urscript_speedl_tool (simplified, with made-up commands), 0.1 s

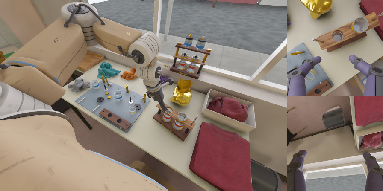R 603 257 20, 31 91 26, -63 0 77, 126, tips 0 -74 146, 0 74 147. L 77 438 331, 25 96 12, 44 0 -90, 63, tips 0 40 146, 0 -40 146. Base. Head 36 48. Camera 628, 0 74 67, 100 0 0

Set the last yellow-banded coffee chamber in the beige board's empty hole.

right: speedl(in_tool([0.000, 0.000, 0.000, 0.00, 0.00, 0.00]), a=5)
right: rq_move(0)
right: set_thumb([0.000, 0.000, 0.000])
right: set_index([0.000, 0.000, 0.000])
left: speedl(in_tool([-0.169, -0.157, 0.082, 0.16, -0.15, -0.55]), a=5)
left: rq_move(127)
left: set_thumb([0.000, 0.000, 0.000])
left: set_index([0.000, 0.000, 0.000])
set_base([0.000, 0.000, 0.00])
set_head([0.00, 0.00])
